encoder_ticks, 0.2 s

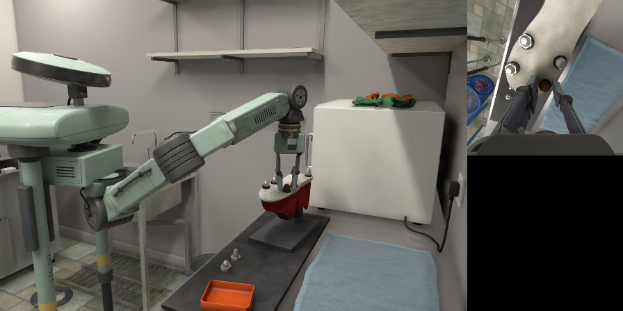R joints 33 122 -77 75 -61 109 132, 733 102 1117, -1 0 -100, 99 16 -1, 27. Torso joints 617. Base. Camera 779 -895 1406, -19 96 -21, 98 20 0
2428,3432,1175,2905,1357,3287,3545,27,617,0,0,2048

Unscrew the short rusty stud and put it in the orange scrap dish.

2425,3434,1172,2904,1355,3289,3545,0,617,0,0,2048
